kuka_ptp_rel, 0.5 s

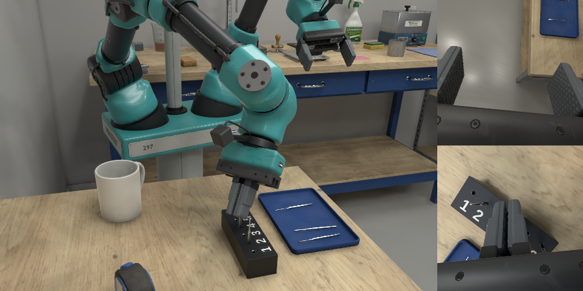R joints -7 54 67 116 -59 95, 780 -207 75, 32 -49 -81, -84 -55 0, 2. L joints -13 11 121 80 -12 80, 543 169 244, 78 -19 -60, -28 -96 -7, 94. Camera 1257 -492 423, -82 42 -39, 46 89 0

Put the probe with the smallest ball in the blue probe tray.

R: PTP_REL {A1 -3.67, A2 -0.05, A3 -3.61, A4 5.23, A5 -6.72, A6 0.19}
R: GRIP(0.4)
